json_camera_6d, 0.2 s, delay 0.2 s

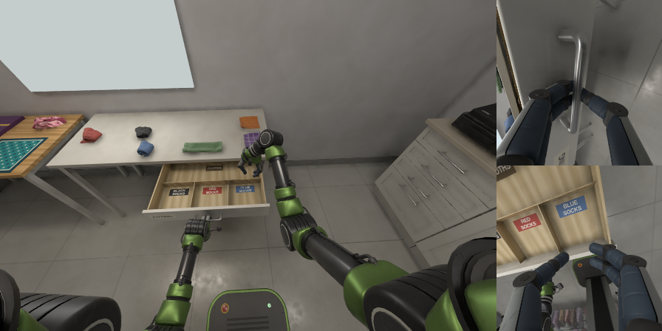R 8 34 844, -5 65 76, 99 14 -6, 30, tips 0 -24 146, 12 23 146, -12 23 147. L -217 297 930, -4 -13 99, 4 99 14, 0, tips 0 0 143, 12 -3 145, -12 -3 144. Base. Head -3 49. Camera 1600, 0 -66 -75
{"right": {"position": [0.008, 0.034, 0.844], "rotation": [0.147, -0.745, 0.651, 0.988, 0.144, -0.058], "gripper": 0.030, "thumb": [0.000, -0.024, 0.146], "index": [0.012, 0.023, 0.146], "middle": [-0.012, 0.023, 0.147]}, "left": {"position": [-0.217, 0.297, 0.930], "rotation": [0.998, -0.041, 0.038, 0.035, 0.990, 0.135], "gripper": 0.000, "thumb": [0.000, 0.000, 0.143], "index": [0.012, -0.003, 0.145], "middle": [-0.012, -0.003, 0.144]}, "base": [0.000, 0.000, 0.000], "head": [-0.049, 0.849]}

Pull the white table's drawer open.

{"right": {"position": [0.008, 0.034, 0.844], "rotation": [0.147, -0.745, 0.651, 0.988, 0.144, -0.058], "gripper": 0.030, "thumb": [0.000, -0.024, 0.146], "index": [0.012, 0.023, 0.146], "middle": [-0.012, 0.024, 0.146]}, "left": {"position": [-0.216, 0.305, 0.922], "rotation": [0.998, -0.040, 0.038, 0.035, 0.991, 0.130], "gripper": 0.000, "thumb": [0.000, -0.019, 0.130], "index": [0.012, 0.010, 0.137], "middle": [-0.012, 0.010, 0.137]}, "base": [0.000, 0.000, 0.000], "head": [-0.051, 0.851]}
